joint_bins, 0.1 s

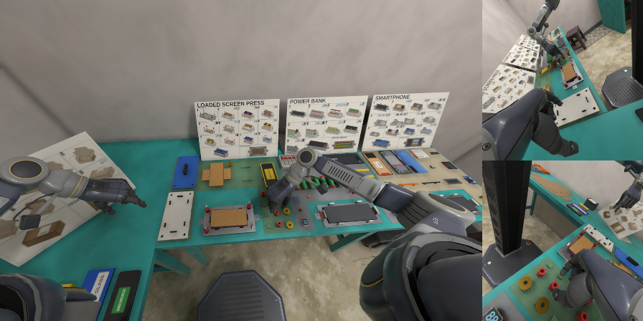R joints 57 65 -100 86 105 -80 -78, 370 -175 60, -16 -5 -99, -31 95 0, 16, tips 15 25 125, 15 69 126, 6 43 74, -9 40 66, -21 39 60. L joints 90 82 -93 96 118 -78 -79, 364 341 170, 0 -1 -100, -18 98 0, 54, tips 15 0 124, 15 -94 125, 6 -44 74, -10 -40 66, -21 -40 59. Torso joints 611. Base. Camera 110 -6 667, 65 -6 -76, -8 -100 0

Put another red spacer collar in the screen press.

128 125 126 125 126 129 125 42 128 128 128 128 128 128 128 128 128 128 128 128 128 128 128 128 128 128 128 128 128 128 144 128 128 128 128 128 128 128 128 128 128 128 128 128 128 128 128 128 128 128
